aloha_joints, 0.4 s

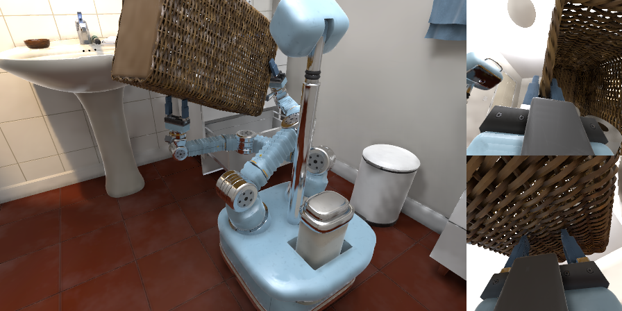R joints -23 98 75 61 88 92 -140, 415 268 688, -2 -8 100, 82 58 6, 66. L joints 93 -83 102 66 -93 107 50, 373 -150 799, -9 51 86, 95 31 -9, 23. Torso joints 8. Camera -563 576 1001, 75 -44 -49, -51 -86 -1
[1.626, -1.457, 1.784, 1.145, -1.623, 1.869, 0.878, 0.24, -0.409, 1.706, 1.304, 1.064, 1.540, 1.604, -2.448, 0.70, 0.008]

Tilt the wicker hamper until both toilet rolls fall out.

[1.641, -1.460, 1.773, 1.142, -1.656, 1.877, 0.860, 0.00, -0.414, 1.681, 1.325, 1.068, 1.552, 1.598, -2.459, 0.70, 0.008]
